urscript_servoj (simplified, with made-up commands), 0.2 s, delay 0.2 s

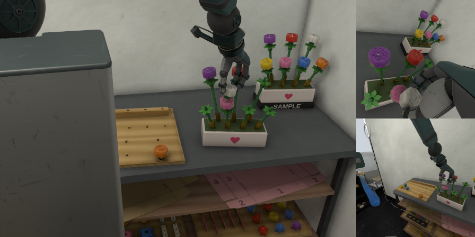R joints 55 54 95 0 11, 423 -480 222, 3 15 -99, 44 -89 -12, 33, tips 15 22 124, 24 70 125, 7 70 125. Torso joints 936. Base. Camera -433 -96 669, 83 -23 -51, -26 -97 2
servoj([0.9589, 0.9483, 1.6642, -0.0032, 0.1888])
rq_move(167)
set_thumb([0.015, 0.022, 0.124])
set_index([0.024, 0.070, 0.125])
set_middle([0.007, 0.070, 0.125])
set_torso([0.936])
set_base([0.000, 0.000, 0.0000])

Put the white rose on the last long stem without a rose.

servoj([1.0101, 1.0893, 1.2225, 0.3258, 0.2404])
rq_move(206)
set_thumb([0.017, 0.038, 0.120])
set_index([0.023, 0.062, 0.124])
set_middle([0.006, 0.063, 0.122])
set_base([0.000, 0.000, -0.0001])
